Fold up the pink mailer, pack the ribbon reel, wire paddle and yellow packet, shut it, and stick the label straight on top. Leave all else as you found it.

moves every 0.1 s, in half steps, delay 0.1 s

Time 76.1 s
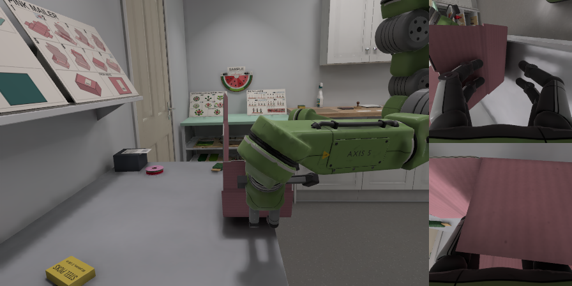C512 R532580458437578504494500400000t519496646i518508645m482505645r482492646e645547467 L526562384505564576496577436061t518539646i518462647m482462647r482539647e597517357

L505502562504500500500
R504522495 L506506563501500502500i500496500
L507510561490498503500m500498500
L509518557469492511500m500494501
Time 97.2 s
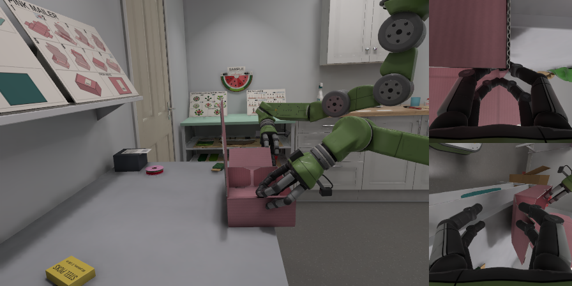C512 R554572497494565425498424435062t518461647i518539647m482538647r482461647e617521495 L533569401420560505494501400003t517513646i518494645m482494646r482503645e652537364

R493510532522500499500
R473536561529502502500
R450548565531504506500
R430536547524504505500
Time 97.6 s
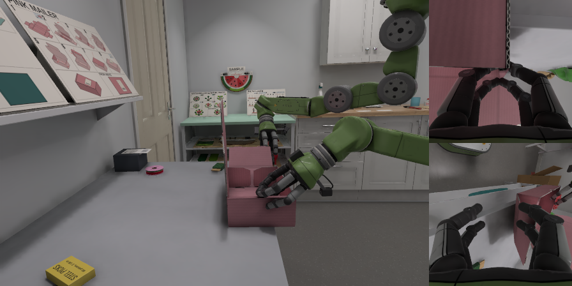C512 R552572501494575434498434425062t518461647i518539647m482539647r482461647e615518494 L533569401420560505494501400003t517513646i518493646m482494646r482503645e651538364

R419512519
R428484486495500498500
R447464459482498496500
R472454438473498497500m500499500
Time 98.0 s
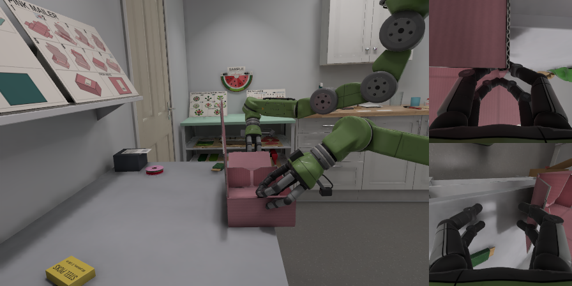C512 R537576506493579440498439421062t518461647i518539647m482539647r482461647e604518499 L533569401420560505494501400003t517513646i518493646m482494646r482503645e652538364

R489456428470498501500
R499472450479500503500
R502488478
hold
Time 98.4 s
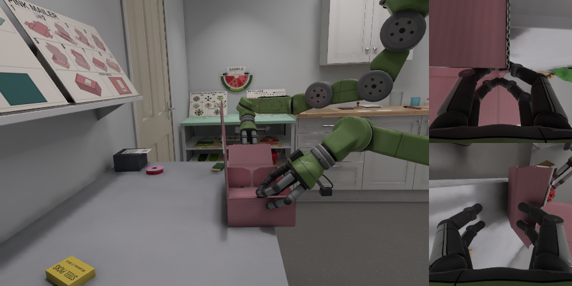C512 R533568494495568427498426432061t518461647i518538647m482539647r482461647e601513498 L533569401420560505494501400003t517513646i518493646m482494646r482503645e652538364

hold
R501492481496500498500i500501500
R501484465492498498500
R501480453
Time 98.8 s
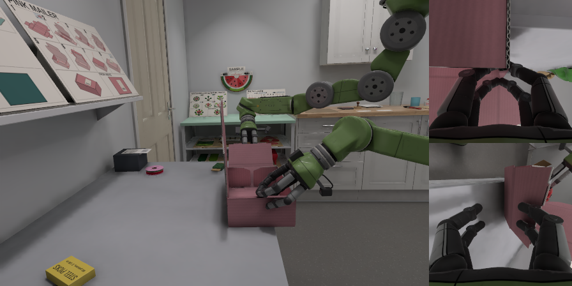C512 R533567491495566425498425434061t518461647i518538647m482539647r482461647e601513498 L533569401420560505494500400003t517513646i518494646m482494646r482503645e652538364

R500478452499498498500
R499480445i500502500m500501500
R499482445499498498500
R499488445
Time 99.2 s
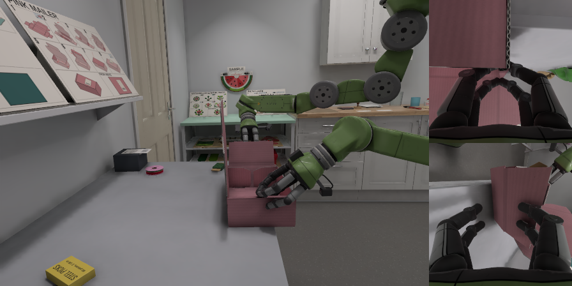C512 R533563481496565424498424435062t518461647i518539647m482538647r482461647e602513493 L533569401420560505494501400003t517513646i518493646m482494646r482503645e652538364

R497490446499498498500
R499496445497498499500
R500500443493500499500
R500504443497500499500i500500501
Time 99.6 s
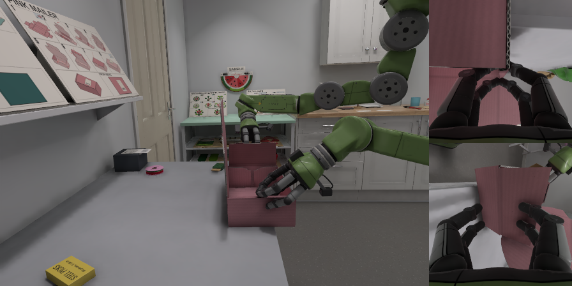C512 R533561471498564423498423436062t518461647i518539647m482538647r482461647e604514488 L533569401420560505494501400003t517513646i518493646m482494646r482503645e652538364

R500508443508502502500i500499500
R503510452528508509500i500501500
R504512463549518518500i500501500m500502500
R508512473560522526500i500503500
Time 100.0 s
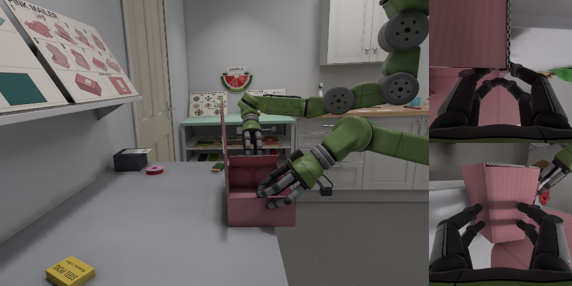C512 R533563461492572431498430428060t518461647i518537646m482539647r482461647e609517482 L533569401420560505494500400003t517513646i518494646m482494646r482503645e652538364

R507514480560520528500
R505510488539514520500m500499500
R501504497517506509500m500499500
Ri500501501
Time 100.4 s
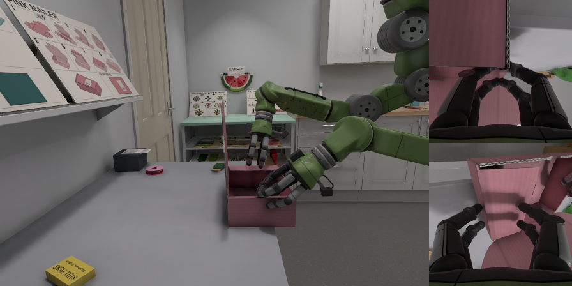C512 R533566458473587459497457410063t518461647i518540646m482539647r482461647e624525472 L533569401420560505494501400003t517513646i518493646m482494646r482503645e651538364

hold
R499504498504498495500t500503500i500497501m500497500r500503500
R496514493522492478500t500505500i500495500m500495500r500505500
R493526488542488460500t500505500m500495500r500505500
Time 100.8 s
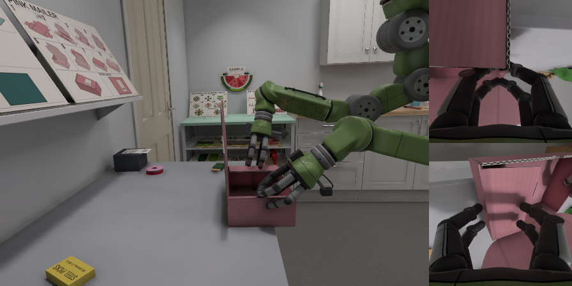C512 R533566459476589461497459409062t518463647i518541647m482538647r482462647e624525472 L533569401420560505494501400003t517513646i518493646m482494646r482503645e652538364

R492530491552490466500t500505500m500495500r500505500
R495528496548496484500t500501500i500495500m500495500r500505500
R502526499539500496500t500499500i500495500m500495500r500505500
R503522501531500501500i500495500m500501500r500505500 L510520497
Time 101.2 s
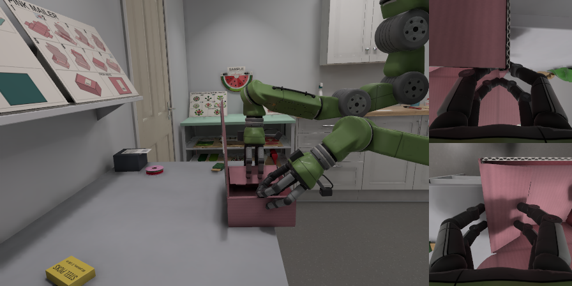C512 R532573458495600492497492400053t518467647i518536647m482532647r482468647e612520467 L533569401420560505494501400003t517513646i518493646m482494646r482503645e652537364

R502524503523500501500i500495500m500501500r500505500
R500522504516500500500t500504499i500494499m500494499r500506499
R501518506509500500500t500507499i500492498m500490498r500508498
R499514507t500507499i500492499m500490498r500507498
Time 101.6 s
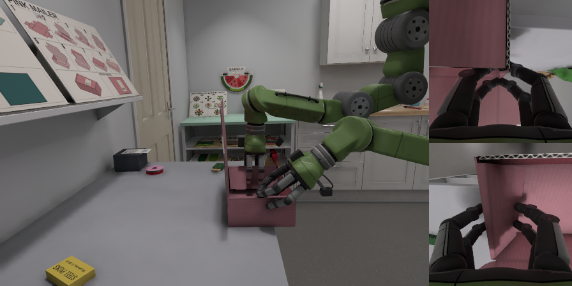C512 R532577459495600506497506400047t518468646i518531646m482530646r482474646e611521464 L533569401420560505494501400003t517513646i518493646m482494646r482503645e652538364

R500512509498500501500t500505499i500493499m500492498r500506498
R500510509m500494499r500505499
R500506509496500500500e501510506
R499502507496500500500t500504500i500495500m500494500r500505500 Le503500498
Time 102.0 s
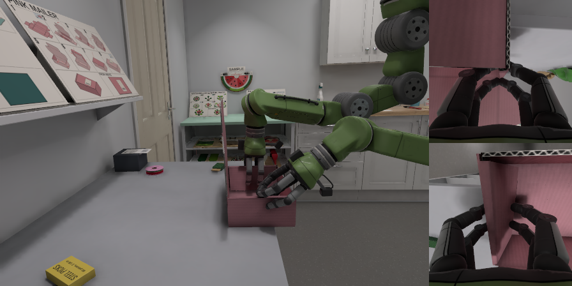C512 R532579461495600506498506400035t518474645i518525645m482523645r482479645e612522464 L533569401420560505494501400003t517513646i518493646m482494646r482503645e652538364

R499500507494500501500
R499498507t500504500i500495499m500494499r500504499
R501498511496500500500t500505500i500492499m500491498r500506499
R501496511496500500500t500505499i500491498m500489497r500507498
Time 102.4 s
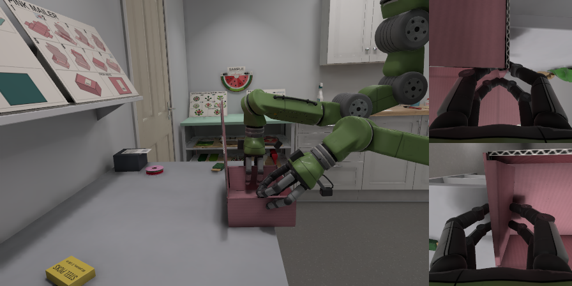C512 R532579462495600502498502400029t518478645i518523645m482522646r482483644e612523465 L533569401420560505494501400003t517513646i518493646m482494646r482503645e652537364

R499496507t500505499i500489497m500488497r500508498
Rt500504499i500488496m500487496r500508498
R500496504t500503499i500487496m500485495r500509497
Rt500503499i500486496m500484495r500510497
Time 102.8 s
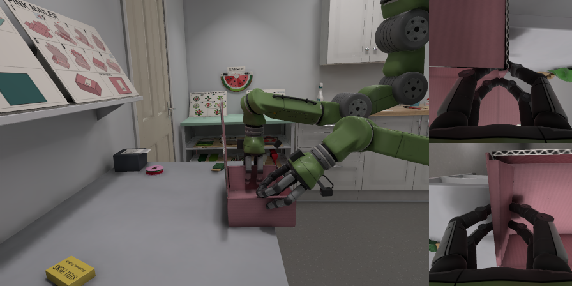C512 R532579462495600500498500400022t518484644i518522646m482521646r482485644e612523466 L533569401420560505494501400003t517512646i518493646m482494646r482503645e652537364

Rt500503499i500485495m500483494r500511496
R500496504t500504499i500484495m500482494r500513495
Rt500505498i500483494m500481493r500514494
Ri500482493m500480492r500515493
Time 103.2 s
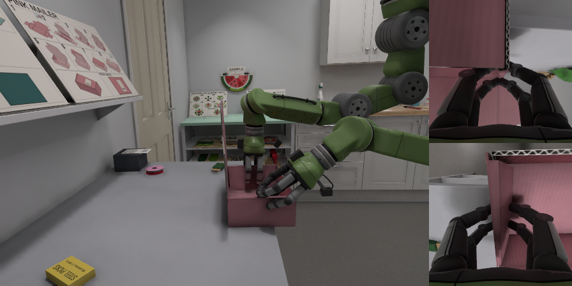C512 R532579462495600500498500400020t518485644i518521646m482520646r482485645e612523466 L533569401420560505494501400003t517513646i518493646m482494646r482503645e652537364

R501496506t500506498i500481493m500479492r500517493
Rt500507497i500480492m500478491r500517492
Ri500479491m500477490r500518491
Rt500508497i500478491m500477490r500519491
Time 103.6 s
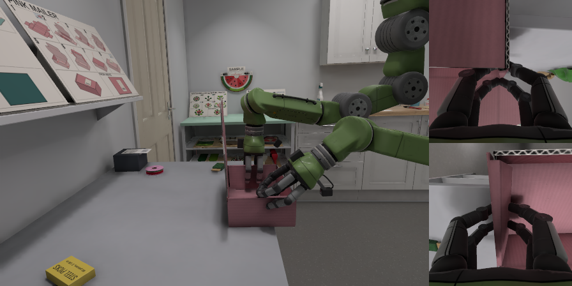C512 R532579462495600500498500400017t518486643i518519645m482518645r482486644e612523466 L533569401420560505494501400003t517513646i518493646m482494646r482503645e652537364

Rt500508497r500520491
Rt500507497r500519491
Rt500511496i500483493m500480492r500523490
Rt500509497i500486495m500484494r500518493
R500498500t500503499i500495498m500495498r500506498
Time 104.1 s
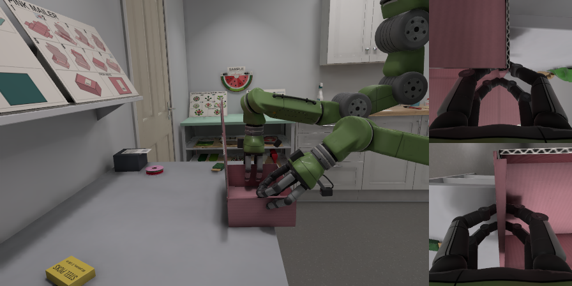C512 R532579463495600501497501400004t518491642i518511643m482510644r482491643e612523466 L533569401420560505494501400003t517513646i518493646m482494646r482503645e652537364

Rt500499499i500500499m500500499r500499499
R500500500t500498499i500501499m500501499r500498499
R500500500499500503500t500498500i500502499m500501499r500498499
R504494500500500516500t500497500m500502499r500498499
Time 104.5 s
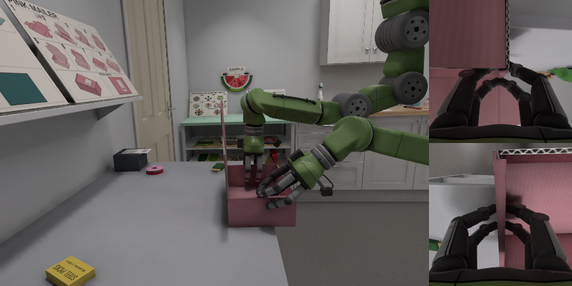C512 R532579463495600500498500400009t518488642i518513643m482513644r482488643e612523466 L533569401420560505494501400003t517513646i518493646m482494646r482503645e652537364

R507486501501500530500t500494501i500505501m500506500r500494501
R512482500501500538500t500492503i500508503m500509502r500491503
R511482499502500540500t500492503i500509503m500509503r500491503
R509482500502500540500t500494502i500507502r500493502
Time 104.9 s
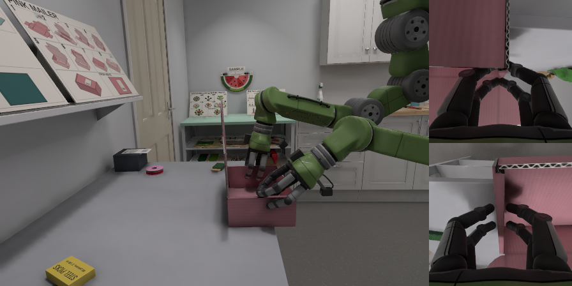C512 R532576463474597501497500400022t518481644i518519645m482519644r482481644e622527466 L533569401420560505494501400003t517513646i518493646m482494646r482503645e652537364

R508482498500500541500t500496501m500504501r500495501
R509484500500500541500t500497501i500503501r500497501
R509484500502500540500
R507484501502500540500
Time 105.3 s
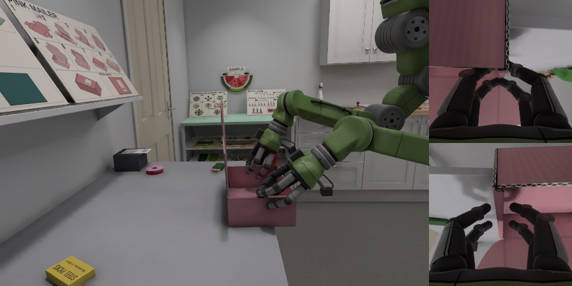C512 R533572463448585501497500400033t518476646i518524646m482524646r482476646e639533467 L533569401420560505494501400003t517513646i518493646m482494646r482503645e652537364

R506484499502500540500
R506484499500500541500
R506486499501500538500
R504490500501500527500
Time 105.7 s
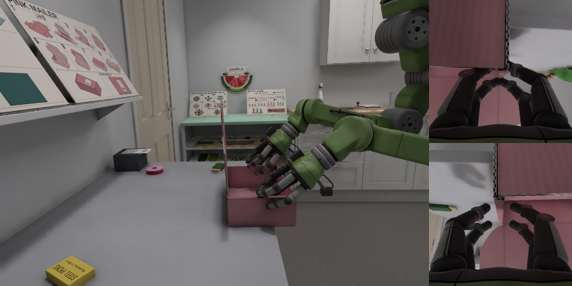C512 R534568463426568502497500400034t518475646i518525647m482525646r482475646e654537468 L533569401420560505494501400003t517513646i518493646m482494646r482503645e652537364

hold
hold
hold
hold
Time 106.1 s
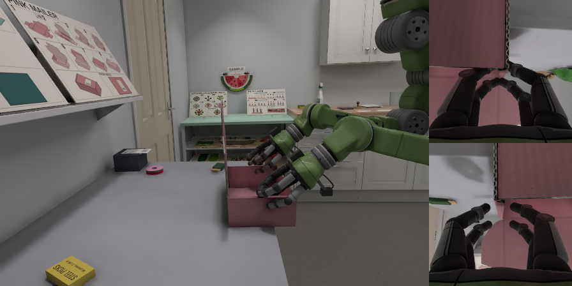C512 R534567463421561502497500400034t518475646i518525647m482525646r482475646e660538469 L533569401420560505494501400003t517513646i518493646m482494646r482503645e652537364

hold
R500502500
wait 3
Rt500505500i500495500m500496500r500504500
hold
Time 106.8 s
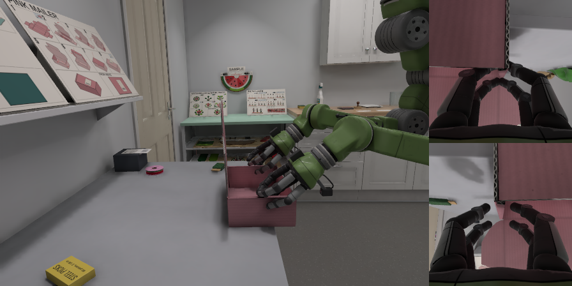C512 R534567463421561502497500400033t518475646i518525647m482524646r482475646e659538469 L533569401420560505494501400003t517513646i518493646m482494646r482503645e652537364

Rt500505500i500495500r500504500
Rt500505500i500495500m500496500r500504500
Rt500505500i500495500r500504500
Rt500505500i500495500m500496500r500504500
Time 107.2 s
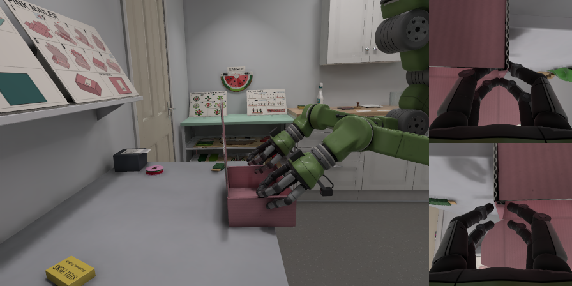C512 R534567463421561502497500400020t518483646i518518647m482520646r482480646e659538469 L533569401420560505494501400003t517513646i518493646m482494646r482503645e652537364

Rt500505500i500495500m500496500r500504500
Rt500504500i500495500r500504500
Rt500505500i500495500m500496500r500504500
Rt500505500i500495500m500496500r500504500
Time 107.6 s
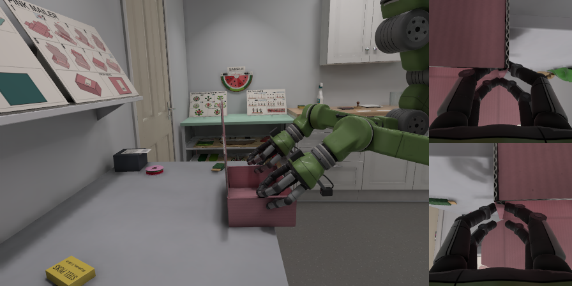C512 R534567463421561502497500400009t518488646i518513647m482516646r482485646e659538469 L533569401420560505494501400003t517513646i518493646m482494646r482503645e652537364

R500500500t500499500i500500499r500504500
Ri500500499m500496500r500504500
R500500500t500499499m500496500r500505500
hold
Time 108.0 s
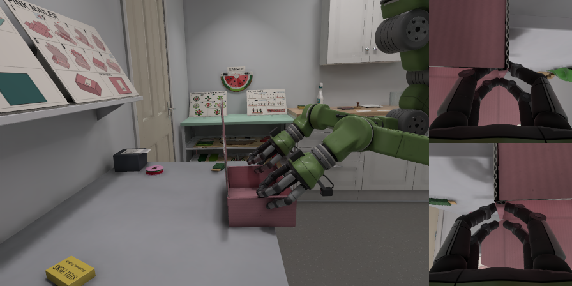C512 R534567463421561502497500400009t518488647i518513647m482511646r482490646e660538469 L533569401420560505494501400003t517513646i518493646m482494646r482503645e652537364

Rm500496500r500505500
Rm500496500r500504500
Rm500496500
Rt500501500i500497499m500498499r500503499
Rt500506498i500489496m500491496r500510495
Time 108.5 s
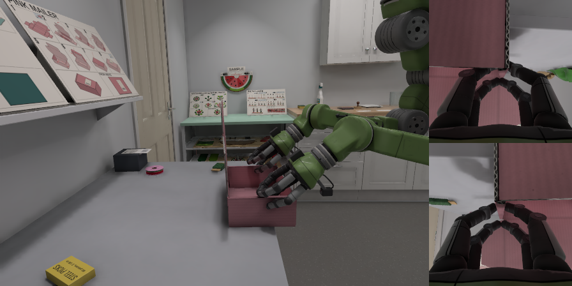C512 R534567463421561502497500400008t518489646i518513647m482507647r482494647e660538469 L533569401420560505494501400003t517513646i518493646m482494646r482503645e652537364

Rt500511495i500482492m500484491r500517490
Rt500512494i500480490m500482490r500519489
R500500500t500512495i500481491m500482491r500519490
Rm500482491
R500500500
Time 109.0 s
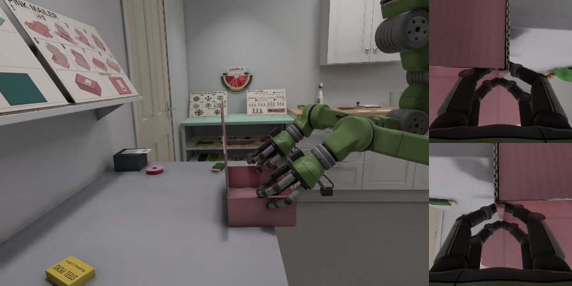C512 R534567463421561502497500400004t518491646i518511646m482506646r482496646e660538469 L533569401420560505494501400003t517513646i518493646m482494646r482503645e652537364

R500504500
R500510500
R500516500
R500524500
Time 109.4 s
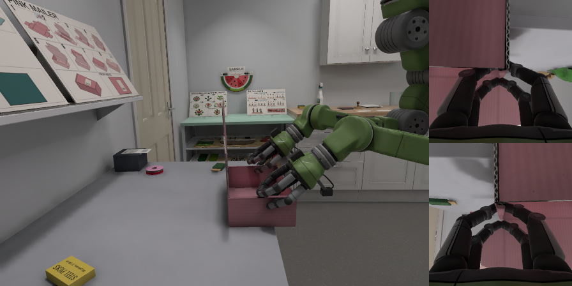C512 R534568463421561502497500400004t518491646i518511646m482506646r482496646e660538469 L533569401420560505494501400003t517513646i518493646m482494646r482503645e652537364

R500532500
R500538500
R500538500
hold
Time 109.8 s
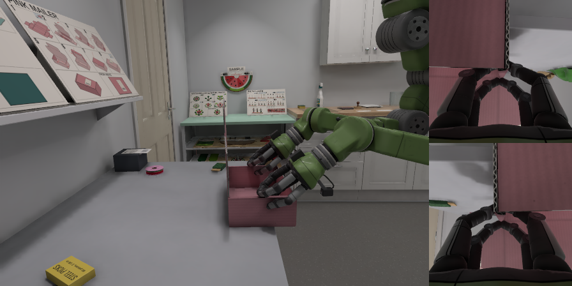C512 R534569463420560502497500400004t518491646i518510645m482506645r482496646e660539469 L533569401420560505494501400003t517513646i518493646m482494646r482503645e651537364

hold
hold
hold
R501524502 L505518497t501480490i500529483m500527483r500472483
R501518502 L505514497t501482491i500526485m500525485r500475485
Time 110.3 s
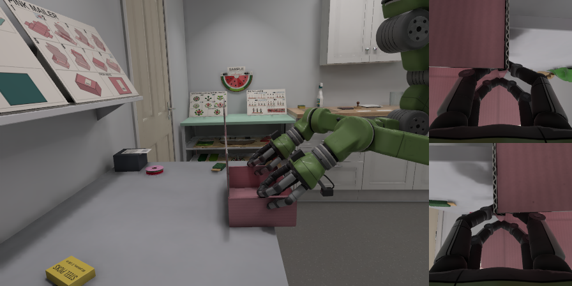C512 R534569463420560502497500400004t517491646i518510645m482506646r482496646e660539469 L533569401420560505494501400003t517513646i518493646m482494646r482503645e651537364

R501512502 L504512495t501483492i500524486m500523487r500477486
R501506497 L502508492t501484493i500523488m500522488r500478488
R504506479501506497500 L497508474498506497500t501485493i500522488m500521489r500479488
R507508459499510498500 L492510457498510497500t501486494i500522489m500520489r500480489
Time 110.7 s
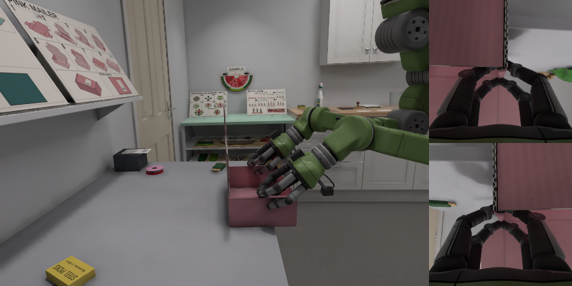C512 R534569463421561502497500400004t518490646i518510645m482506645r482496646e660539469 L533569401421561505494501400004t518512646i518492646m482494646r482504646e652537364

R507508464 L492510461t500487495m500519490
R504508482 Li500522489
R502508495502500499500
Lt501488494i500521489r500481489
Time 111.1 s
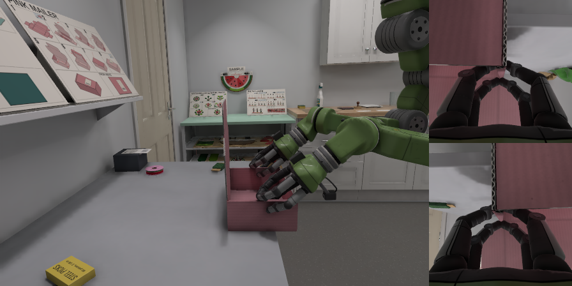C512 R535569458421561506493500400004t518490646i518510645m482506646r482496646e659538470 L532569396422561509490501401004t518512646i518492646m482493646r482504646e653537365

Lr500481490
Lm500518491
Lt500488495i500521490 B506500500
B517501500
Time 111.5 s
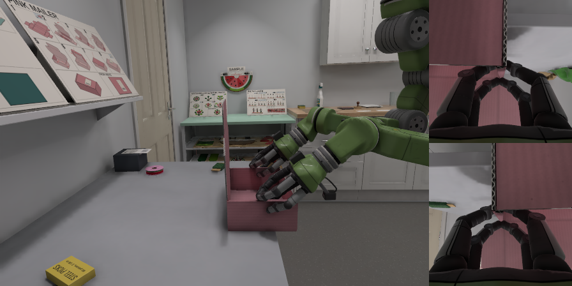C512 R535569458421561506493500400004t518490646i518510645m482506646r482496646e659538470 L532569396422561508490501401004t518512646i518492646m482493646r482504646e653537365

B530501500
B541501500
B550501499
B556501499
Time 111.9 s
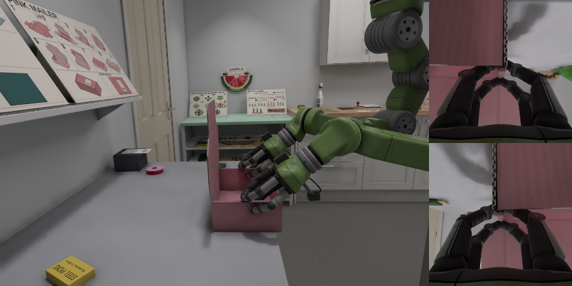C512 R523569458421561506493500400004t518490646i518510645m482506646r482496646e649539470 L520569396421561508490500401004t518512646i518492646m482493646r482504646e643537366

B559501500
B558502500
B555502500
B549502500
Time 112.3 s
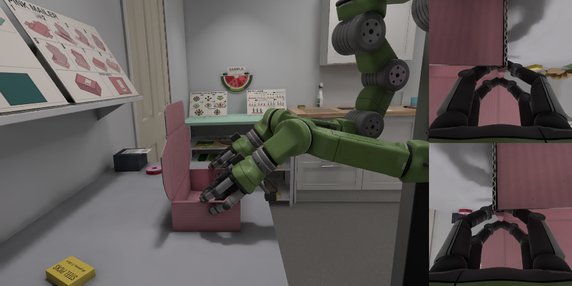C512 R499569459421561506493500400004t518490646i518510645m482506646r482496646e625538471 L495569397422562508490500401004t518512646i518492646m482493646r482504646e620537367

B541501500
B530501500
B518500500
hold
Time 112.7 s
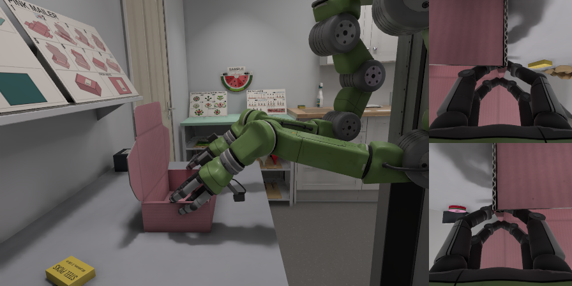C512 R482569460421561506493500400004t518490646i518510645m482506646r482496646e608538472 L479569398422562508490501401004t518512646i518492646m482493646r482504646e602537367

hold
hold
hold
hold
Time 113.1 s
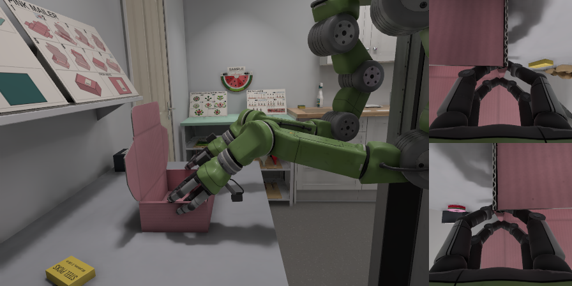C512 R482569460421561506493500400004t518490646i518510646m482506646r482496646e606538472 L479569398421561508490500401004t518513646i518492646m482493646r482504646e600537368

R498500501500500500500 L498500501500500500500
hold
hold
R500502500 L500502500
R500500500 L500500500
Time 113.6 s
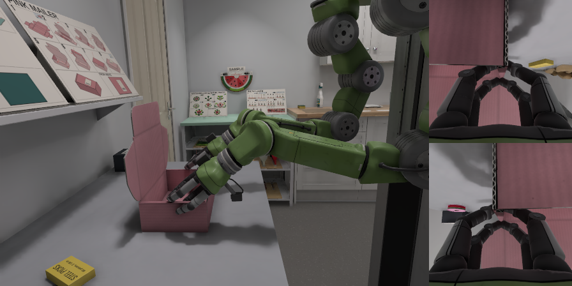C512 R482569460421561506493500400004t518490646i518510646m482506646r482496646e606538472 L479568398421561508490500401004t518513646i518493646m482493646r482504646e600537368

hold
Rt500512494i501482492 Li500521489r500482490
Rm500483491r500518490 Lm500517491r500483490
Rm500484491r500517490
Rt500507497i500490496m500492495r500509495 Lt500493497i500512495m500508495r500491495
Rt500501500i500499500m500501500r500499500 Lt500499500i500501500m500499500r500501500
Rt500499500i500501500m500503500r500496500 Lt500501500i500499500m500496500r500504500
Rt500498500i500501500m500504500r500496500 Lt500501500i500499500m500496500r500504500
Rt500498499i500502499m500504500r500496500 Lt500502499i500498499m500496500r500504500
Rt500498499 Lt500502499i500498499
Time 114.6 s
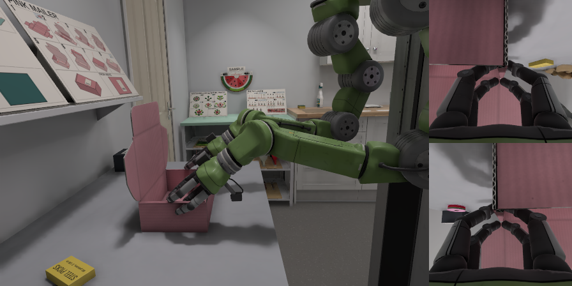C512 R482569460421561506493500400009t518488646i518513646m482510645r482492646e606538472 L479568398421561508490500401008t518515647i518490647m482489646r482507646e600537368

Rt500492500i500509500m500509501r500488501 Lt500508500i500490500m500491501r500512501
R502500499t500487501i500514501m500514501r500483501 L502500499t500513500i500485500m500486500r500517500
Rt500483501i500518501m500518501r500480501 Lt500513500i500484500m500485500r500518500
Rt500482500i500519500m500519500r500481500 Lt500506500i500490500r500512500
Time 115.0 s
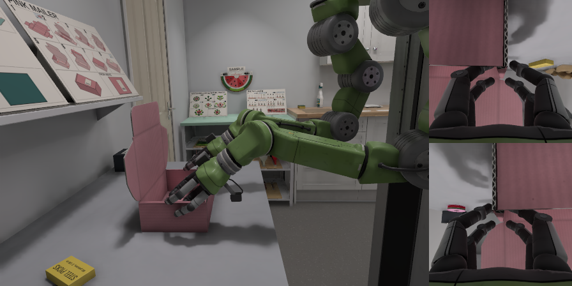C512 R482569460421561506493500400029t518478646i518523646m482521646r482479647e606538472 L478569398421561508490500401029t518525646i518480646m482479646r482520646e600537368

Rt500482500i500519500m500519500r500481500
Ri500513500m500514500
Ri500506500 Lm500500501r500500501
Lm500501500r500499500
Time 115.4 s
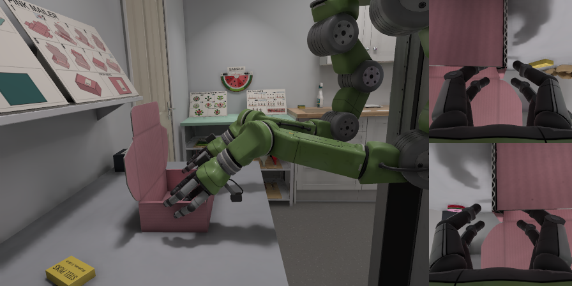C512 R482569460421561506493500400069t518458647i518542646m482541647r482459647e606538472 L478569398421561508490500401040t518529646i518473646m482471646r482529646e600537368

Lm500501500r500499500
hold
R503496501 L502496499
R503492501 L502492499
R500480500499500489500 L500482500499498489500
R497462499496500465500 L498464501497496470500
